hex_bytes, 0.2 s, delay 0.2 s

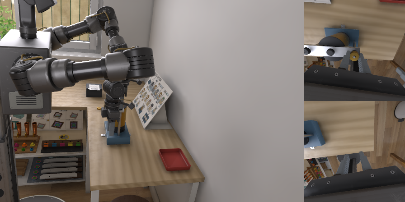R -114 595 1001, 0 100 0, 33 0 -94, 32. L -93 563 1223, 0 100 0, 8 0 -100, 25. Base. Camera 1556, 5 39 92, 99 -13 0

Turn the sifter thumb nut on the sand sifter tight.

800800800800800800B608008008008037FDDC9D84800800800
